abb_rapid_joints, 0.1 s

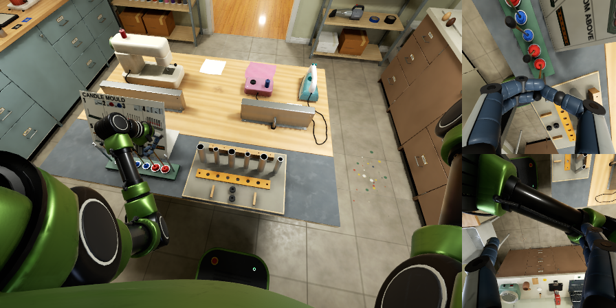R joints 29 79 128 20 115 -14, 233 -343 1587, 0 0 -100, 100 0 0, 126, tips 0 -75 146, 12 74 147, -12 74 147. L joints 34 7 111 33 -95 128, 480 421 1061, 0 4 -100, 89 -46 -2, 0, tips 0 10 129, 12 -2 127, -12 -11 130. Torso joints 779. Base. Head 10 59. Camera 101 12 1769, 51 9 -86, 18 -98 0
T_ROB_R: MoveAbsJ [28.7,79.5,127.9,20.0,114.8,-14.0], vmax, fine, tool0;
T_ROB_R: g_MoveTo 126.1;
T_ROB_R: Set_thumb [0.0,-74.8,145.6];
T_ROB_R: Set_index [11.5,73.6,146.7];
T_ROB_R: Set_middle [-11.5,73.6,146.7];
T_ROB_L: MoveAbsJ [33.9,7.3,111.5,33.0,-95.0,128.2], vmax, fine, tool0;
T_ROB_L: g_MoveTo 0.0;
T_ROB_L: Set_thumb [0.0,9.8,129.4];
T_ROB_L: Set_index [11.5,-1.6,127.3];
T_ROB_L: Set_middle [-11.5,-10.6,129.8];
Set_torso [778.8];
Set_base [0.0,0.0,0.0];
Set_head [10.4,58.8];

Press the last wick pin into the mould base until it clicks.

T_ROB_R: MoveAbsJ [28.6,79.4,127.9,20.0,114.8,-13.9], vmax, fine, tool0;
T_ROB_L: MoveAbsJ [33.9,6.8,110.7,33.0,-93.9,127.5], vmax, fine, tool0;
T_ROB_L: g_MoveTo 0.3;
T_ROB_L: Set_thumb [0.0,2.1,124.6];
T_ROB_L: Set_index [11.5,-1.2,126.5];
T_ROB_L: Set_middle [-11.5,-0.3,124.9];
Set_base [-0.1,0.0,0.0];
